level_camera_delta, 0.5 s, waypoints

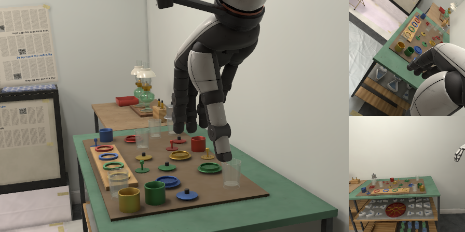R 36 166 635, -1 100 1, -32 -2 95, 136, tips 21 -16 175, 30 149 177, 6 149 178, -18 150 173, -40 147 146. Base. Camera 1270, -1 21 98, 100 3 0

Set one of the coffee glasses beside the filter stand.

R496501513499500500500t500500500i500500500m500500500r500500500l500500500 B462640500
